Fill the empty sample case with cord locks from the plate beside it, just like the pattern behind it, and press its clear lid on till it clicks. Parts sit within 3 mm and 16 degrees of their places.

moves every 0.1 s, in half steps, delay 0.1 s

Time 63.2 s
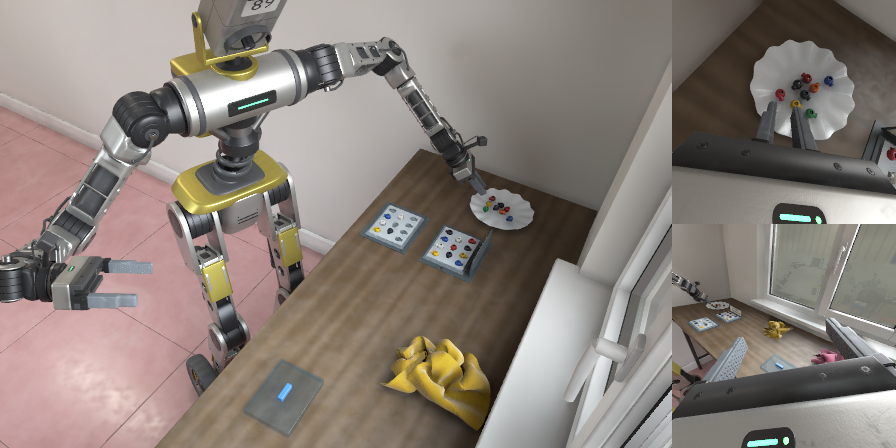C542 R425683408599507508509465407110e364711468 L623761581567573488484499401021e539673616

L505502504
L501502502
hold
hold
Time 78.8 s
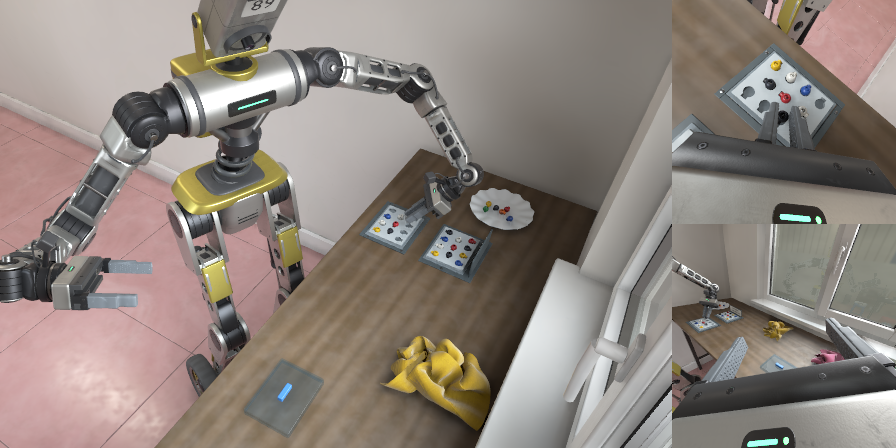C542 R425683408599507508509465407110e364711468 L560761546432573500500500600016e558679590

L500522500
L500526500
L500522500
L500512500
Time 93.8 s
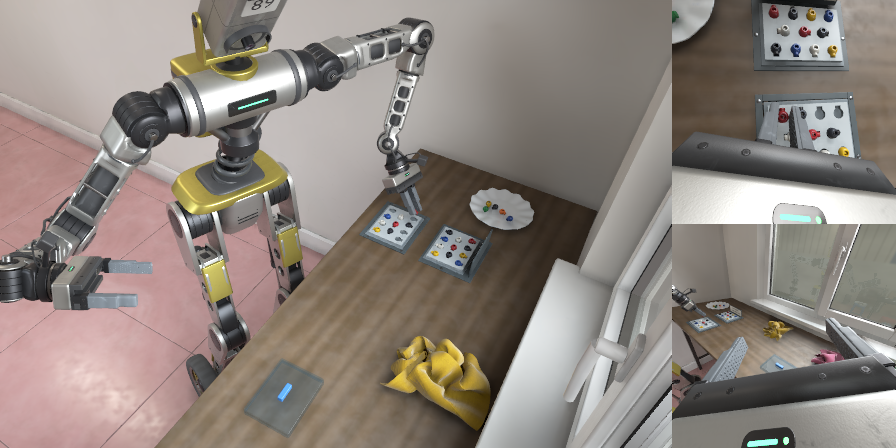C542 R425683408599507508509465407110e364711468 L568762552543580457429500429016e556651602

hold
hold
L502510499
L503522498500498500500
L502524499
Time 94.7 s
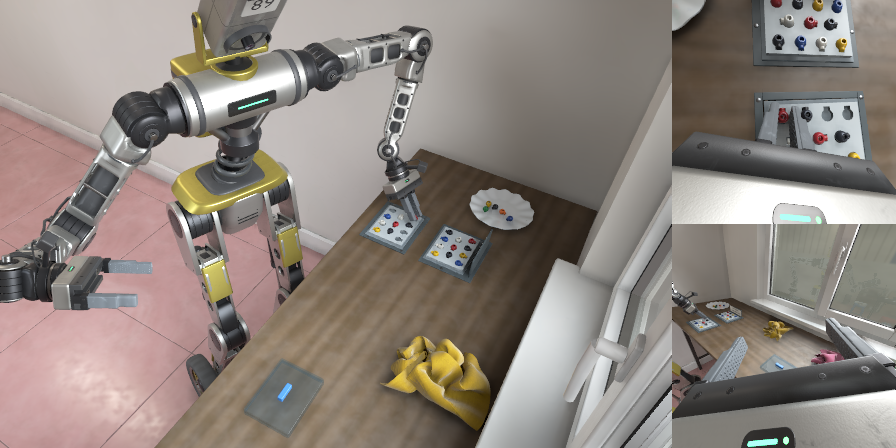C542 R425683408599507508509465407110e364711468 L568767552543580458430500429016e556657602

L500500500
hold
hold
hold
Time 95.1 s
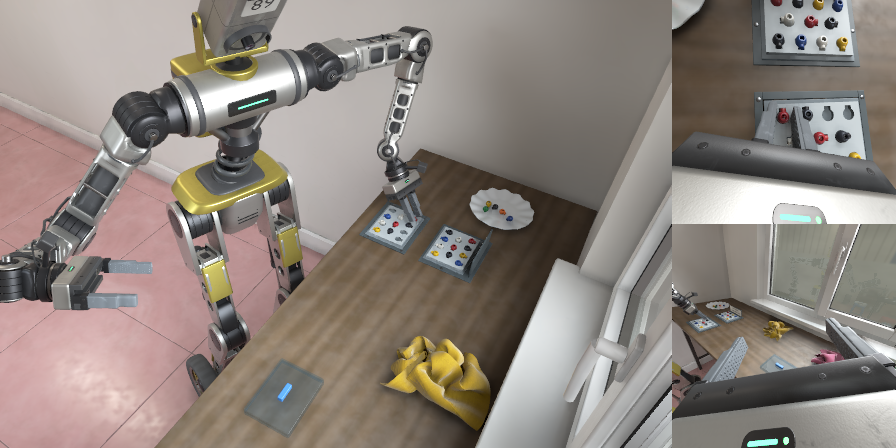C542 R425683408599507508509465407110e364711468 L568767552543580458430500429021e556657602

L500486500
L504470502500498500500
L530464509498486501500
L559468517497474499500
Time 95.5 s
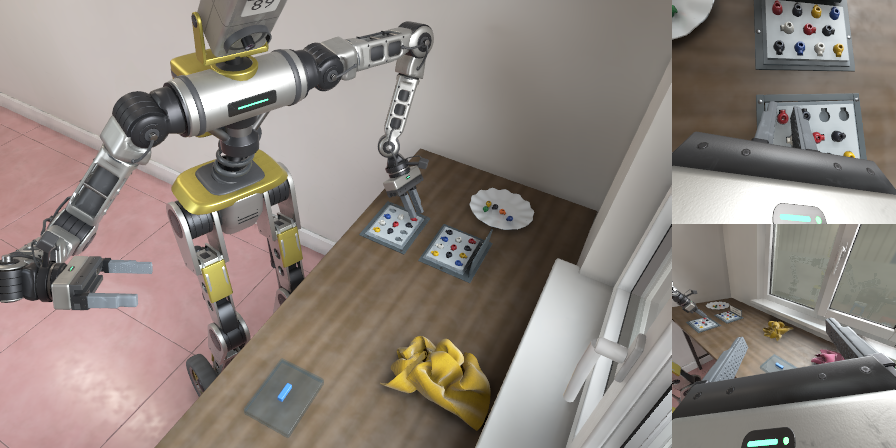C542 R425683408599507508509465407110e364711468 L569763553544580458431500427021e556654602

L577482524498468497500
L584492524497464495500
L583498525497464495500
L580500525498466497500
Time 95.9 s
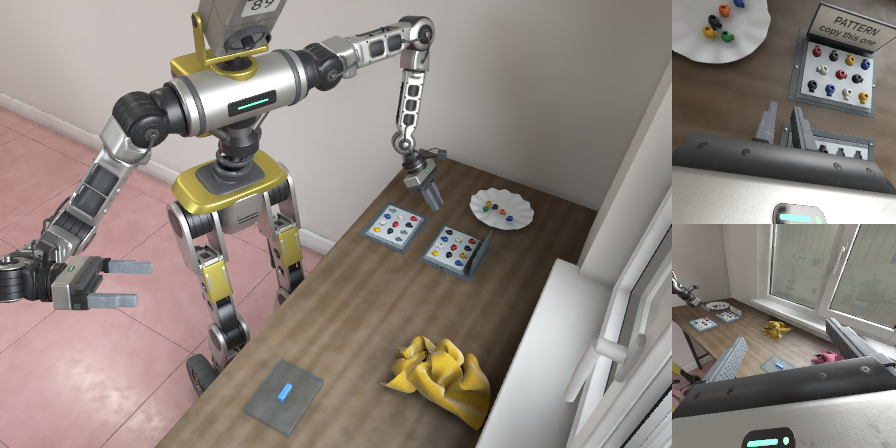C542 R425683408599507508509465407110e364711468 L586759558555578469451499413021e556650602

L578500526500466496500
L578500526500464496500
L578500526500464496500
L580500525500466496500
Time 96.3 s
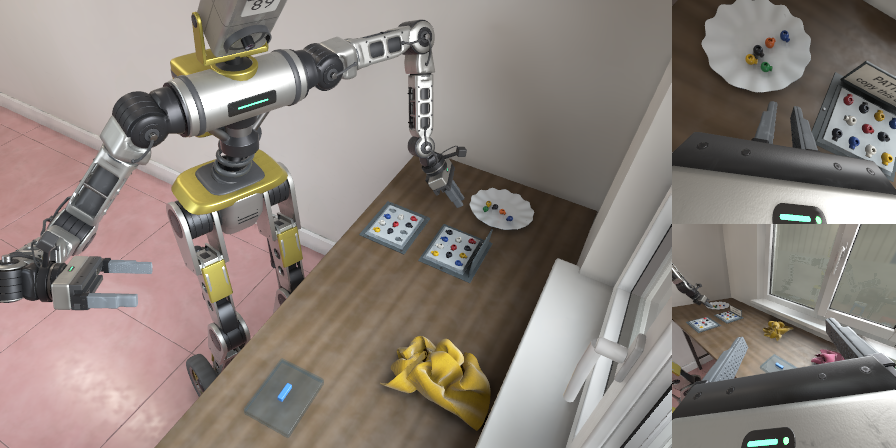C542 R425683408599507508509465407110e364711468 L603760563563576484476499403021e556652601

L579502523500468496500
L573504522500472496500
L556508516501480497500
L535508511502490499500
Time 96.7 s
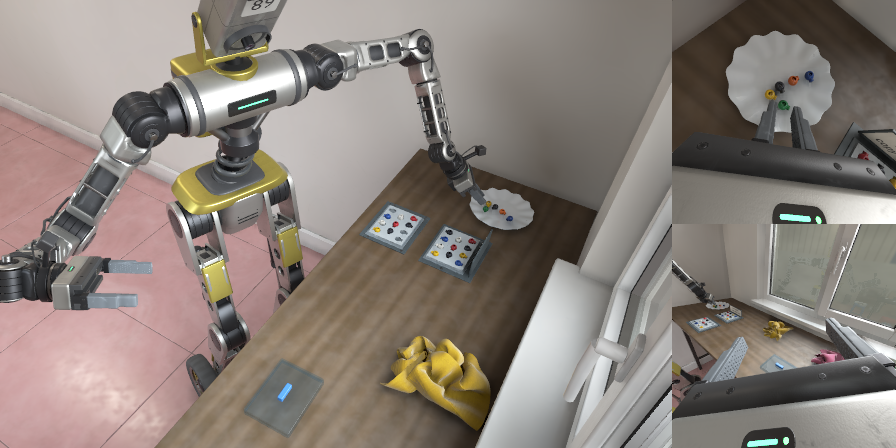C542 R425683408599507508509465407110e364711468 L620760568568574498498499400021e557659601

L517506504500496500500
L506502501
hold
hold
L516502502
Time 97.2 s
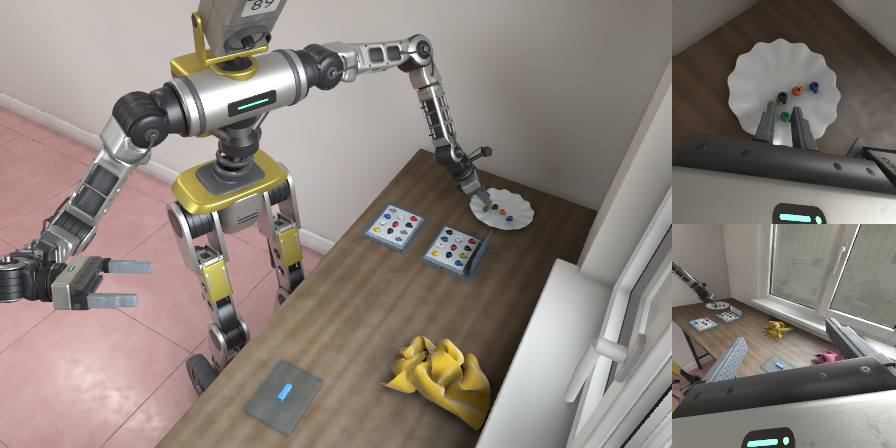C542 R425683408599507508509465407110e364711468 L623761569568574501502499400021e557663600

L531504504
L542512506
L544520505
L528524503
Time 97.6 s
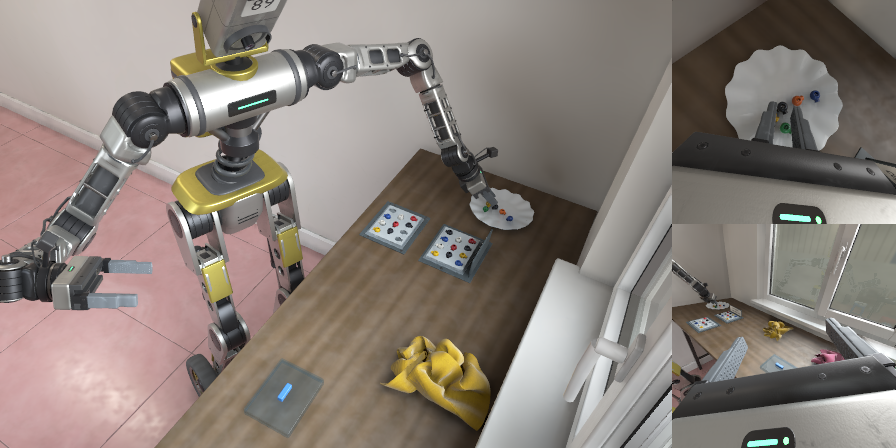C542 R425683408599507508509465407110e364711468 L629763570568574501501500400021e557666599

L510522501
L503514501
hold
L500504500
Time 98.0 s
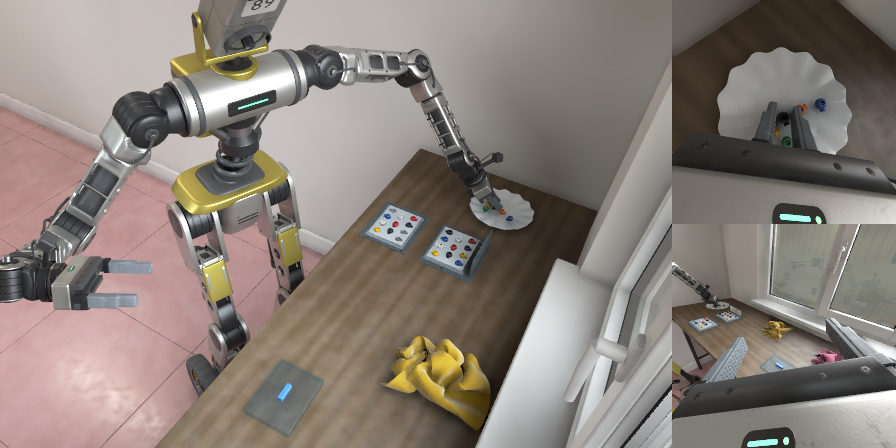C542 R425683408599507508509465407110e364711468 L633767571568574501501499400021e557672597

L500504500500500500492
hold
hold
L498504501500500500495
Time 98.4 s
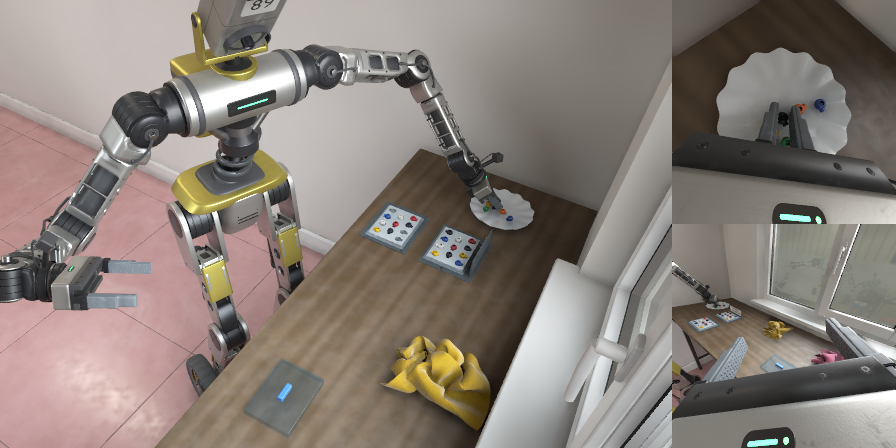C542 R424683408599507508509465407110e364711468 L633767571568573500501499400016e557672597

hold
hold
hold
hold
L498488501
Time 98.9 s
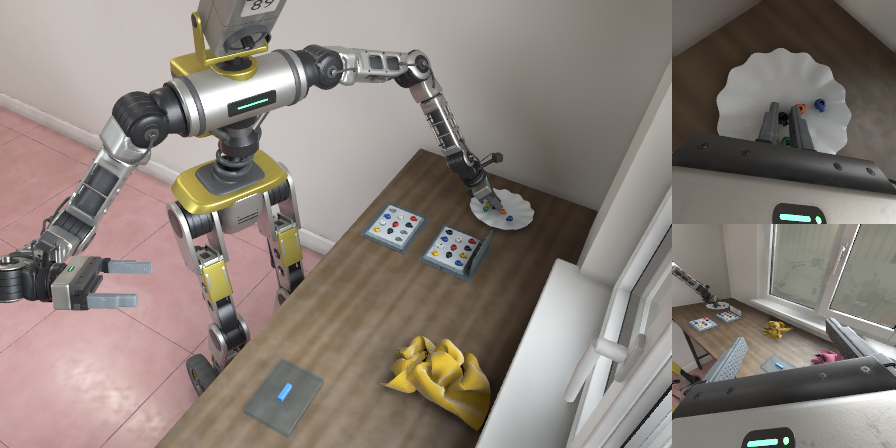C542 R424683408599507508509465407110e364711468 L633767571568573500501499400016e557672597

L496472500500502500500
L482448497500512500500
L458438494500524500500
L434454493500532500500
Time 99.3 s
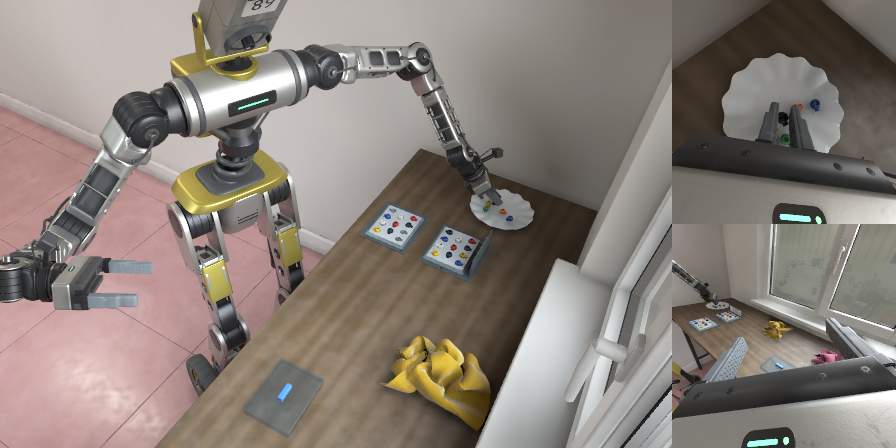C542 R425683408599507508509465407110e364711468 L631761570568573498498499400016e557665599

L417478489501536502500
L414492489501536502500
L415496490500536500500
L417498489500536500500
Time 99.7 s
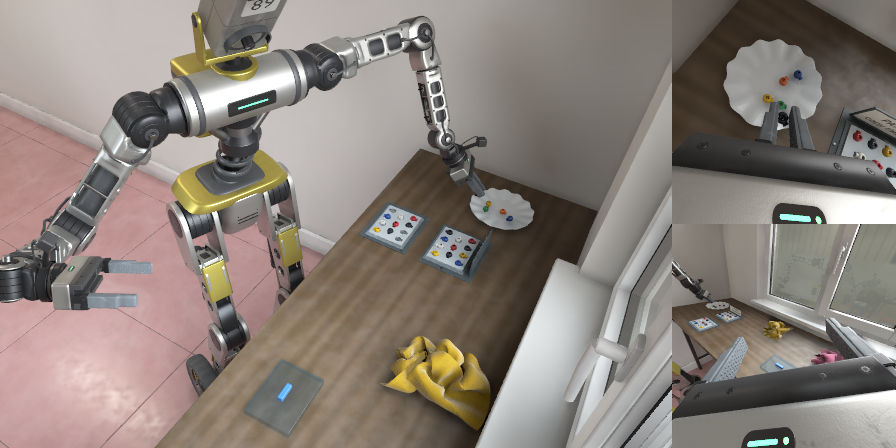C542 R425683408599507508509465407110e364711468 L615754568565574481472500404016e556649601

L419500488498536501500
L421500489498536501500
L421500489500536500500
L421500489500536500500
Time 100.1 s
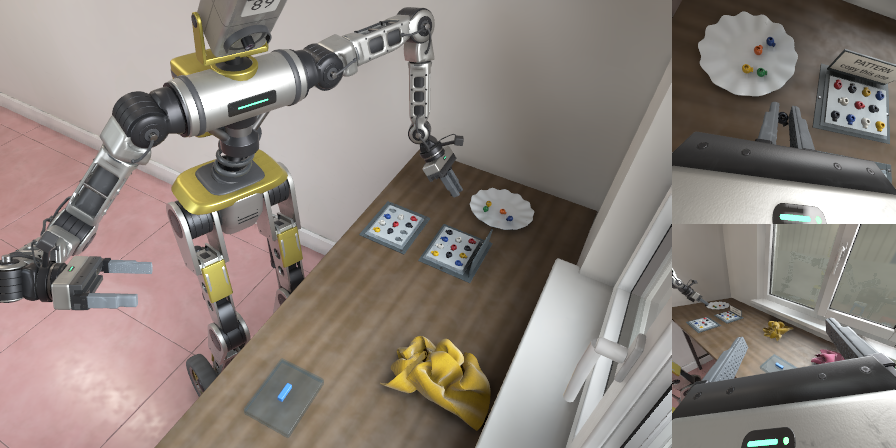C542 R425683408599507508509465407110e364711468 L597754566558574464448500415016e555644602

L420500490500536500500
L418502491500536500500
L417502489499534498500
L414506489500534500500
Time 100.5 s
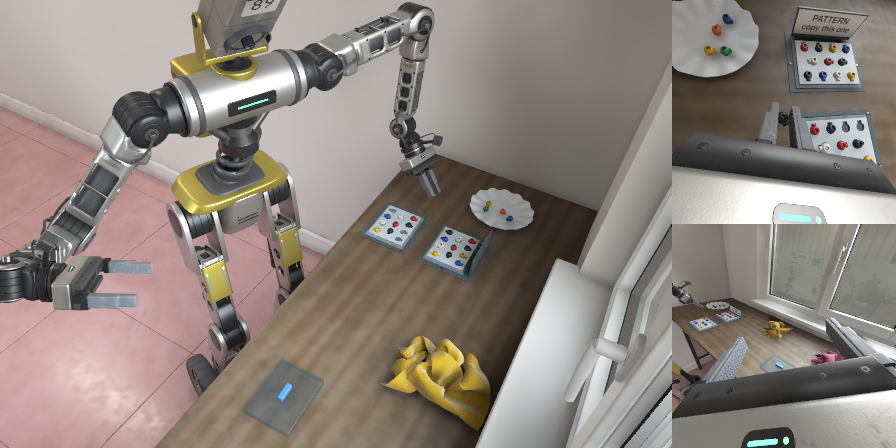C542 R425683408599507508509465407110e364711468 L579754564546574450427500432016e555642602

L413510490500536500500
L416518492500534500500
L426526493500528500500
L451528494500518500500
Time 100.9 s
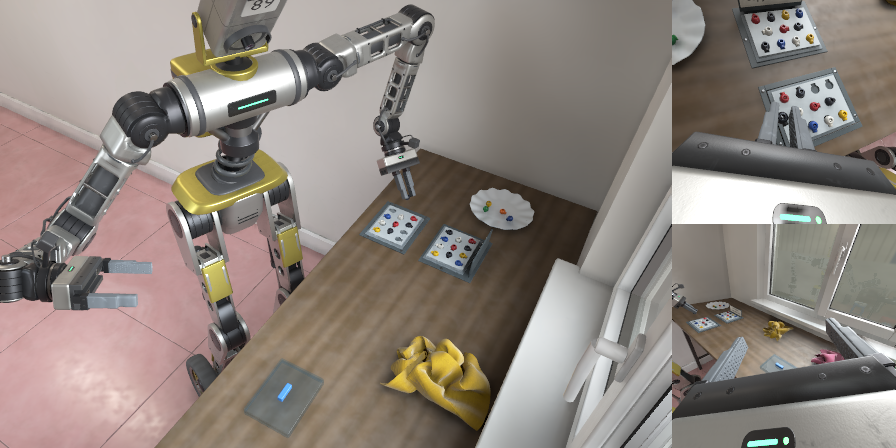C542 R425683408599507508509465407110e364711468 L560756562532573440412500453016e555645602

L473526496500510500500
L487516499500506500500
L496508500
hold
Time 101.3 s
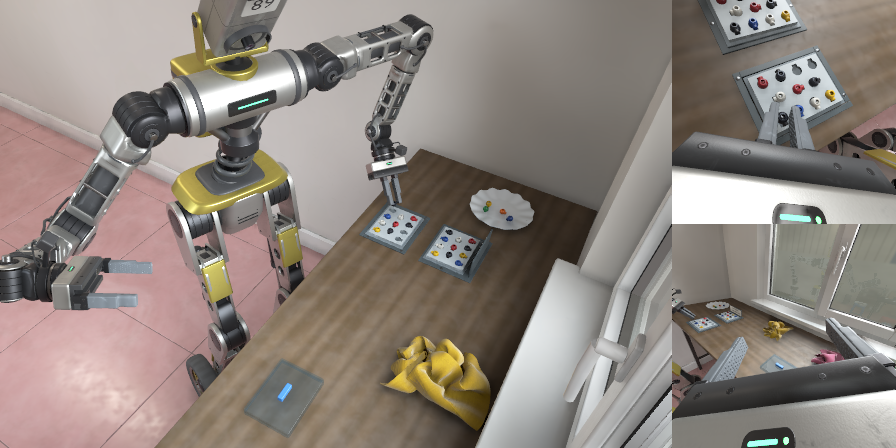C542 R425683408599507508509465407110e364711468 L553761560526573437408500462016e555651603

hold
hold
L503510498
L504522495500498500500
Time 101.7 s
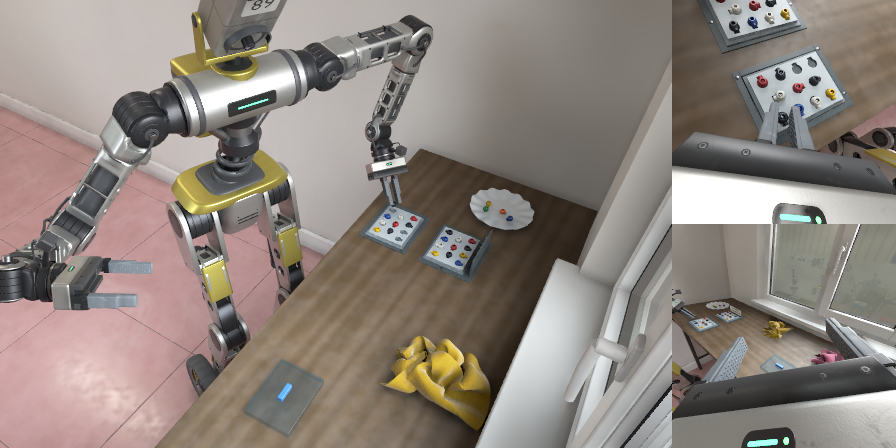C542 R425683408599507508509465407110e364711468 L553762561526573437407500462016e555652603

L502526496
L502522499
L500512500
L500504500500500500510
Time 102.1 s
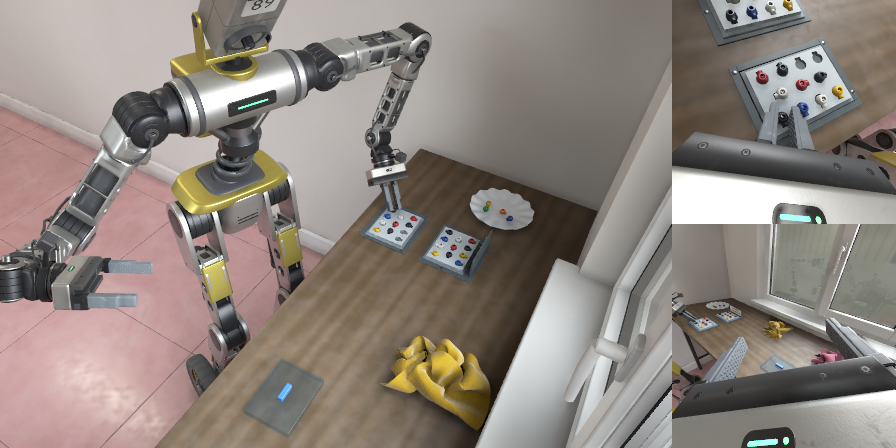C542 R425683408599507508509465407110e364711468 L553767560527573437408500461016e555656603

L500502500501500502505
hold
hold
hold
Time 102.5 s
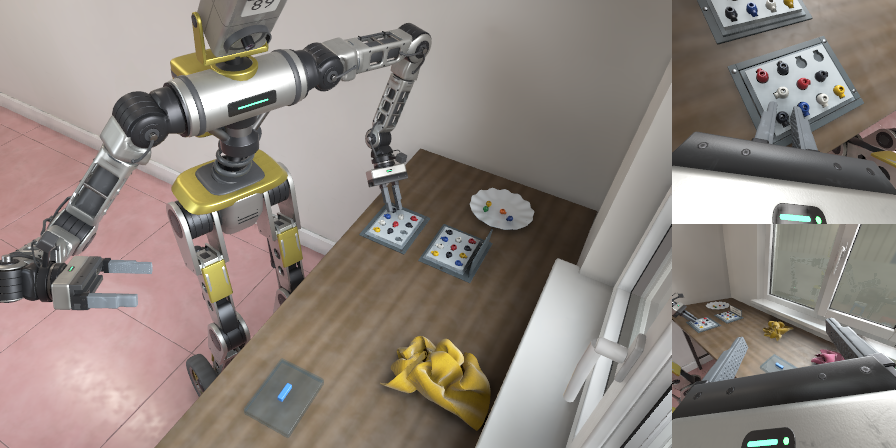C542 R425683408599507508509465407110e364711468 L553767560526574437408500461021e555657603

hold
hold
hold
hold
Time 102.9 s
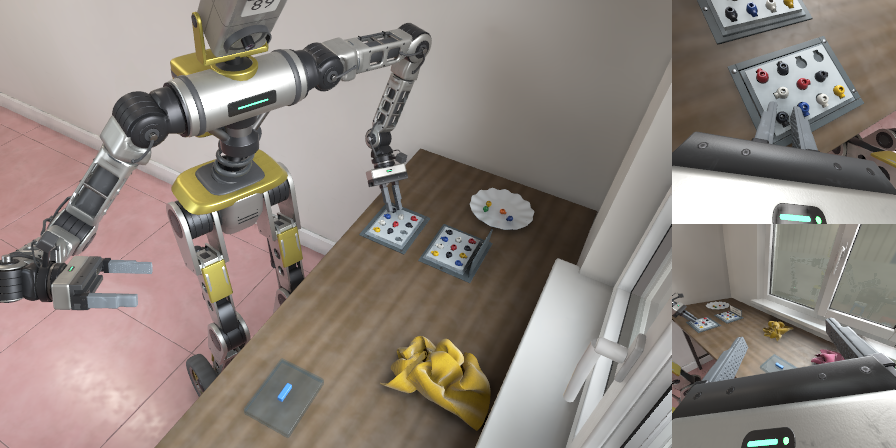C542 R425683408599507508509465407110e364711468 L553767560526574437408500461021e555657603

L500484500500498500500
L504468500500496500500
L523466499500484500500
L544472495499472498500
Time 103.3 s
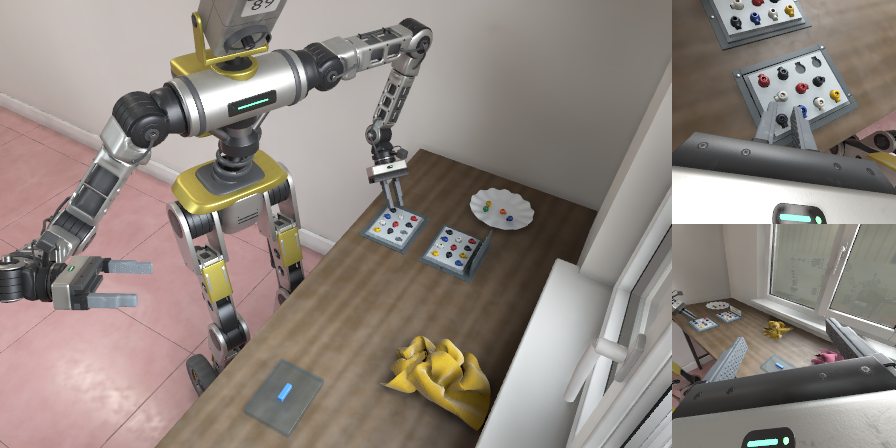C542 R425683408599507508509465407110e364711468 L554763560528574438409500459021e555653603

L559482493499464498500
L567492493500462500500
L565498494500464500500
L563498495500464500500
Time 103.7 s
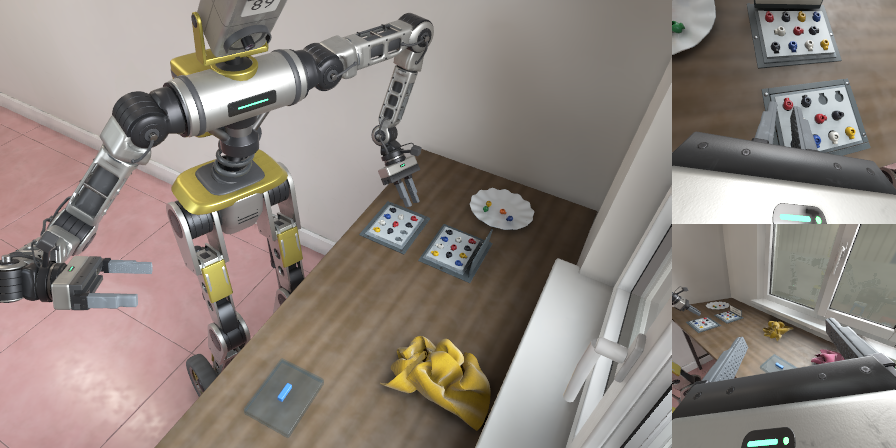C542 R425683408599507508509465407110e364711468 L567759559544573448423500436021e555650602

L559500495500462500500
L558500494500462500500
L556500495500462500500
L557500496502464499500
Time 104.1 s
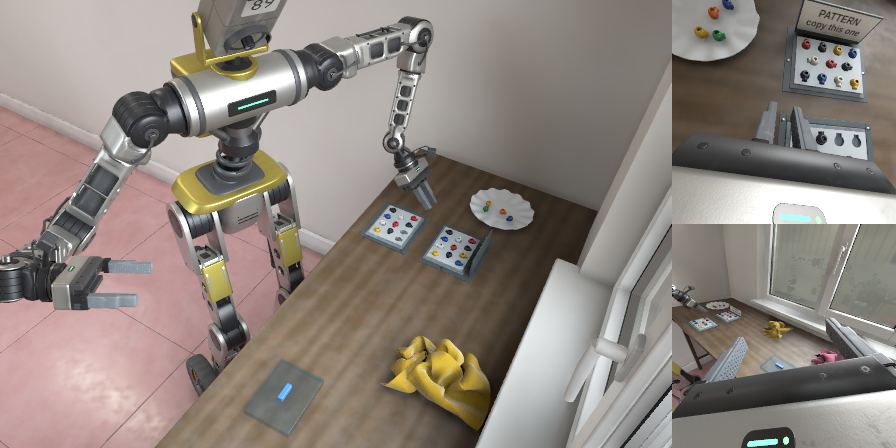C542 R425683408599507508509465407110e364711468 L580759557556573462444500417021e555651602

L556500498502464499500
L554500496500462500500
L554500496500462500500
L554500496500462500500
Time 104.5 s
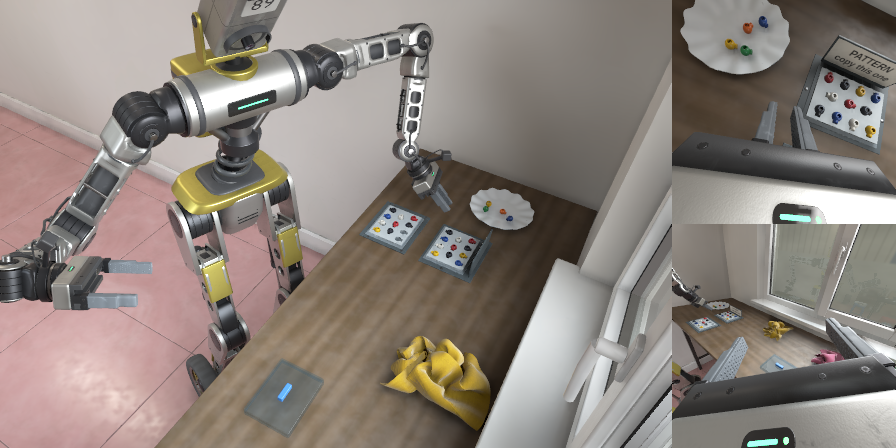C542 R425683408599507508509465407110e364711468 L593759556565573479469500405021e556655602

L553500497500462500500
L554500499500462500500
L556500498500464500500
L556500495500464500500
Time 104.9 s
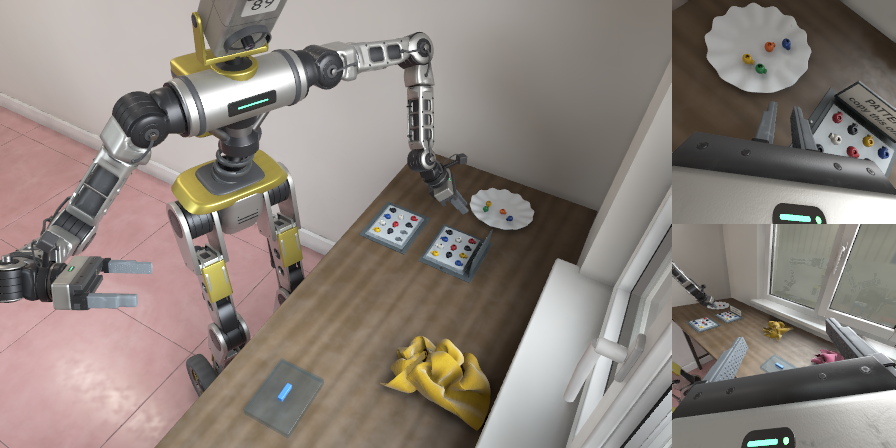C542 R425683408599507508509465407110e364711468 L605759556568573498498500400021e557661600

L558500494502462499500
L559500495502462499500
L562502496500464500500
L562502496499464498500
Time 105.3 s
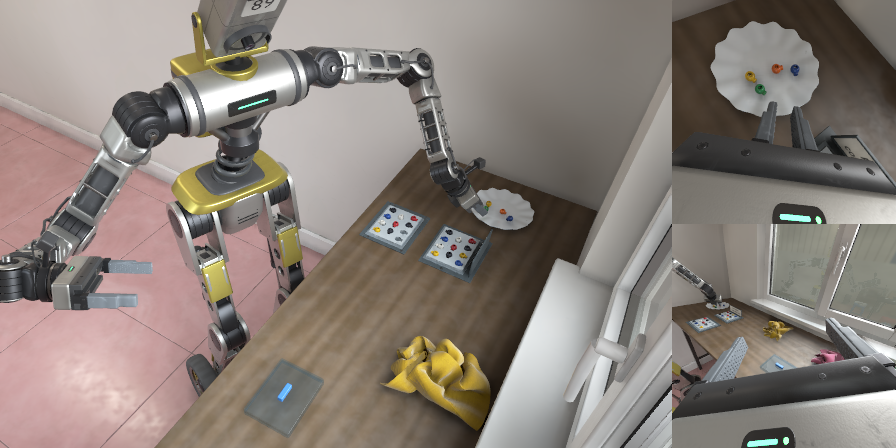C542 R425683408599507508509465407110e364711468 L618759555566573518525501403021e558671595

L561502494499466498500
L557504496500470500500
L544506498500478500500
L529506500500488500500
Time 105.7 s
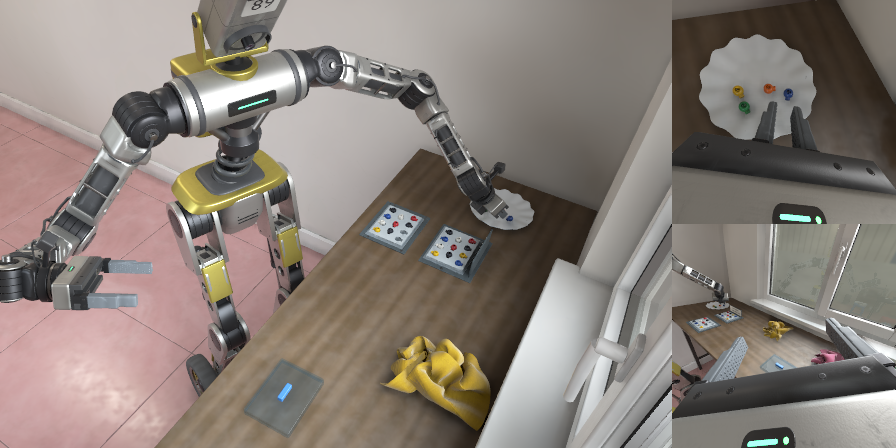C542 R425683408599507508509465407110e364711468 L631760554560573533548500412021e559681585

L514504500
L506502501
L503500501502500499500
hold
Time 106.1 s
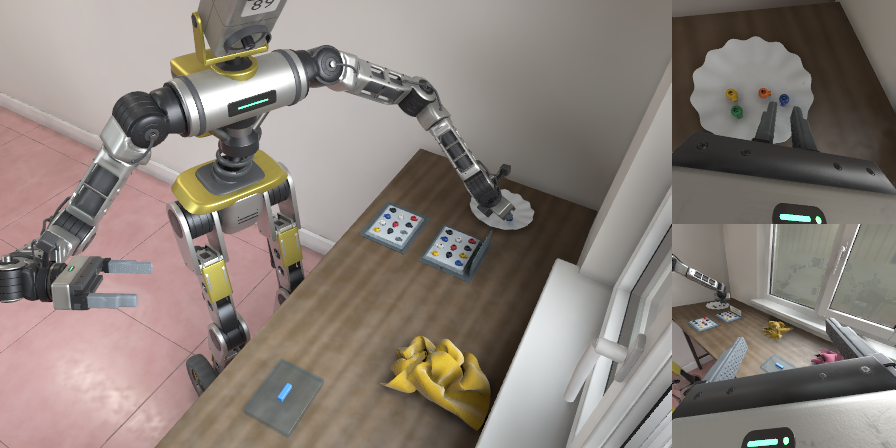C542 R425683408599507508509465407110e364711468 L633761554558573535551500414021e560684581

hold
hold
L512502507
L524508515
L531516518
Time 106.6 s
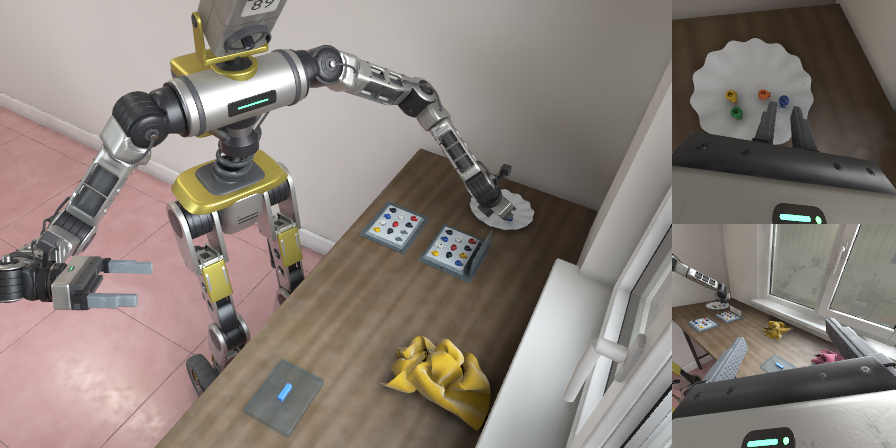C542 R425683408599507508509465407110e364711468 L634761555559573536551501414021e560685581

L531524518
L522524512
L508522505
L502514499
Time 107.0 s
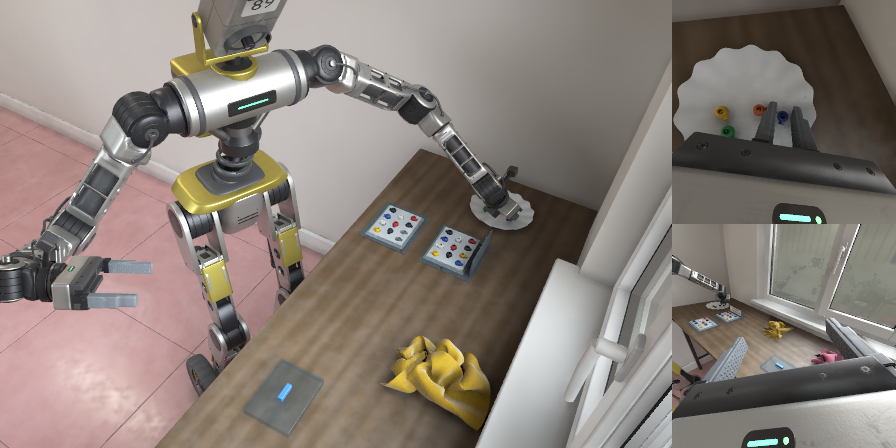C542 R425683408599507508509465407110e364711468 L640766558558573536551501414021e560688576

L500506500
hold
L500500500500500500492
hold
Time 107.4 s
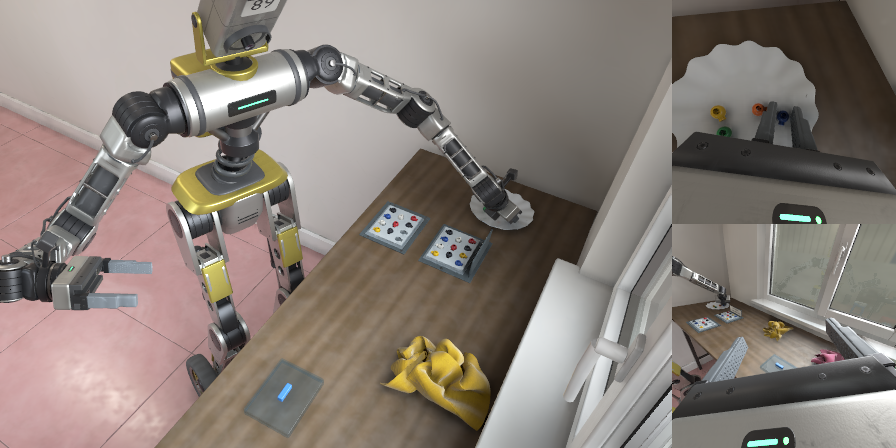C542 R425683408599507508509465407110e364711468 L641768558559573536551501414021e559689575

hold
L500500500500500500494
hold
hold
L500484500
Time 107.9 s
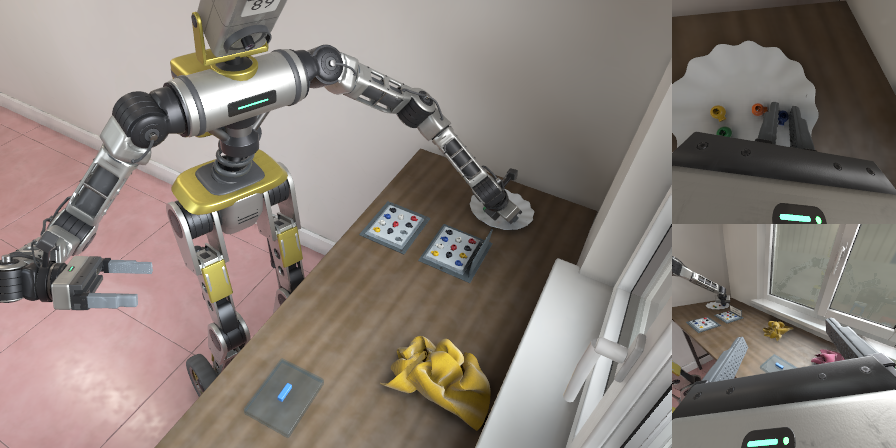C542 R425683408599507508509465407110e364711468 L641768558559573536551501414016e559689575

L497468499500496500500e508474516
L487452499500484500500
L475448495498472501500
L460458490500466500500
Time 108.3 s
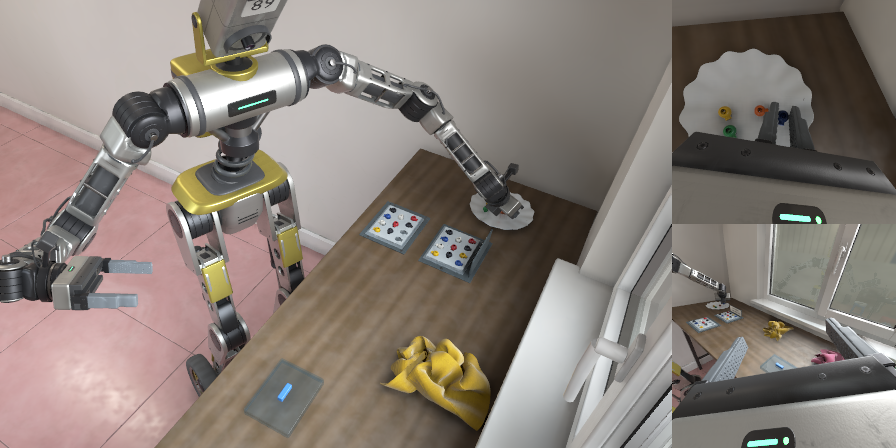C542 R425683408599507508509465407110e364711468 L639761558557573538556501417016e561685577

L446474487500464500500
L440488484500464500500
L443494485500462500500
L443496485500462500500
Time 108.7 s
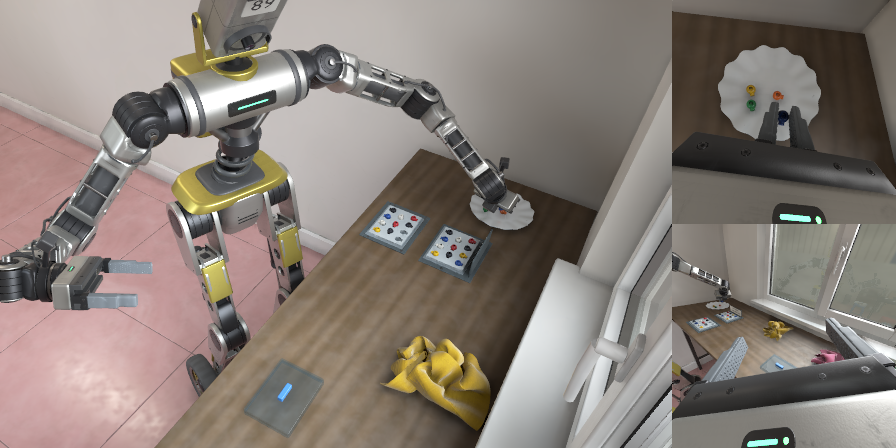C542 R425683408599507508509465407110e364711468 L629755555545573551575500434016e561684577

L443498485500464500500
L445498485500464500500
L445500485501464502500
L446500487501464502500
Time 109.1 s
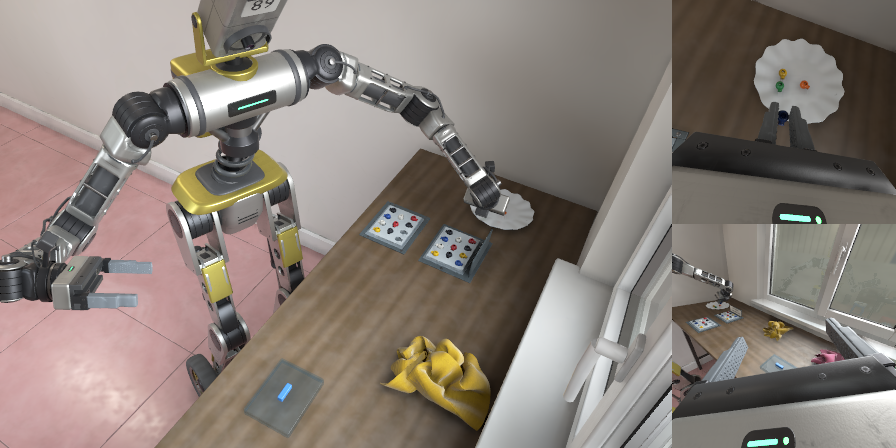C542 R425683408599507508509465407110e364711468 L616754552529573562591499458016e561687572

L448500486500464500500
L448500486500462500500
L449500488500462500500
L448502486500464500500
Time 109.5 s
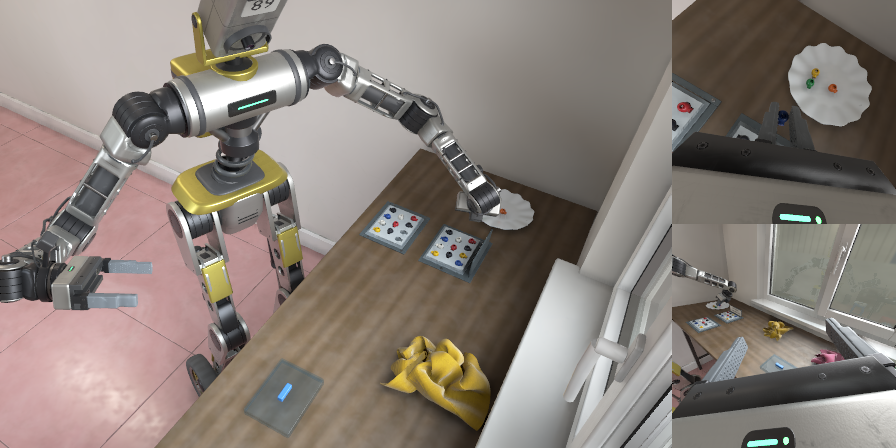C542 R425683408599507508509465407110e364711468 L605754549511573567599500484016e560691568

L448502486500464500500
L448500486500464500500
L448500486500464500500e505494492
L447500484501464502500e511480495
